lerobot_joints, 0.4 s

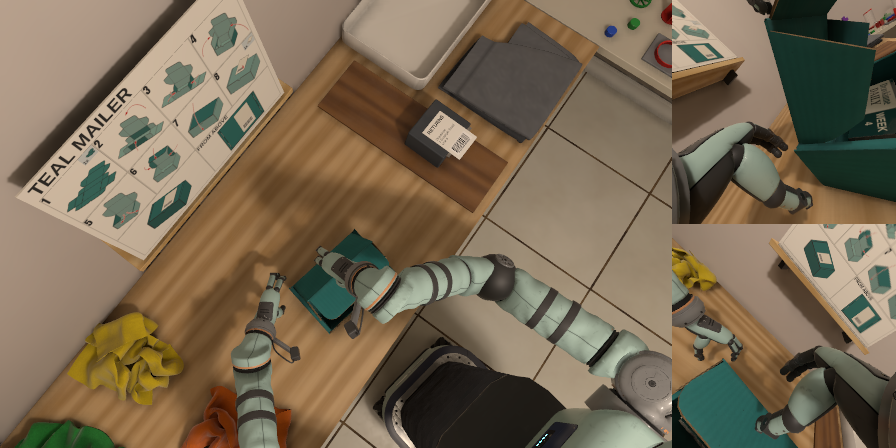R joints 83 12 -28 80 73 -133 93, 604 17 247, -1 -1 -100, 100 7 -1, 57, tips 12 4 104, 18 75 105, 3 74 105. L joints 98 48 -116 68 17 22 88, 669 128 70, 9 -35 -93, -71 63 -31, 57, tips 12 -5 105, 18 -74 105, 4 -74 105. Torso joints 196. Base. Camera 526 97 1197, 15 -15 -98, -69 -72 0
{"right_j1.pos": 82.8, "right_j2.pos": 12.2, "right_j3.pos": -27.7, "right_j4.pos": 80.5, "right_j5.pos": 73.1, "right_j6.pos": -133.0, "right_j7.pos": 93.1, "right_grip.pos": 71, "right_thumb_x.pos": 12.4, "right_thumb_y.pos": 4.4, "right_thumb_z.pos": 104.5, "right_index_x.pos": 17.5, "right_index_y.pos": 74.6, "right_index_z.pos": 105.5, "right_middle_x.pos": 3.4, "right_middle_y.pos": 74.4, "right_middle_z.pos": 105.1, "left_j1.pos": 98.4, "left_j2.pos": 48.4, "left_j3.pos": -116.2, "left_j4.pos": 67.6, "left_j5.pos": 16.6, "left_j6.pos": 22.1, "left_j7.pos": 87.7, "left_grip.pos": 71, "left_thumb_x.pos": 12.3, "left_thumb_y.pos": -4.6, "left_thumb_z.pos": 104.8, "left_index_x.pos": 17.7, "left_index_y.pos": -74.5, "left_index_z.pos": 105.4, "left_middle_x.pos": 3.6, "left_middle_y.pos": -74.1, "left_middle_z.pos": 105.1, "t1.pos": 196.4, "forward.pos": 0.0, "left.pos": 0.0, "turn_left.pos": 0.0}

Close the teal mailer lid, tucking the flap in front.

{"right_j1.pos": 82.4, "right_j2.pos": 12.3, "right_j3.pos": -27.7, "right_j4.pos": 80.9, "right_j5.pos": 72.6, "right_j6.pos": -132.3, "right_j7.pos": 93.0, "right_grip.pos": 72, "right_thumb_x.pos": 12.4, "right_thumb_y.pos": 4.5, "right_thumb_z.pos": 104.5, "right_index_x.pos": 17.4, "right_index_y.pos": 74.4, "right_index_z.pos": 105.7, "right_middle_x.pos": 3.4, "right_middle_y.pos": 74.4, "right_middle_z.pos": 105.1, "left_j1.pos": 98.2, "left_j2.pos": 46.4, "left_j3.pos": -116.6, "left_j4.pos": 65.4, "left_j5.pos": 15.5, "left_j6.pos": 23.0, "left_j7.pos": 88.7, "left_grip.pos": 71, "left_thumb_x.pos": 12.4, "left_thumb_y.pos": -4.7, "left_thumb_z.pos": 104.8, "left_index_x.pos": 17.6, "left_index_y.pos": -75.2, "left_index_z.pos": 105.1, "left_middle_x.pos": 3.6, "left_middle_y.pos": -74.2, "left_middle_z.pos": 105.1, "t1.pos": 196.1, "forward.pos": -0.1, "left.pos": 0.0, "turn_left.pos": 0.0}
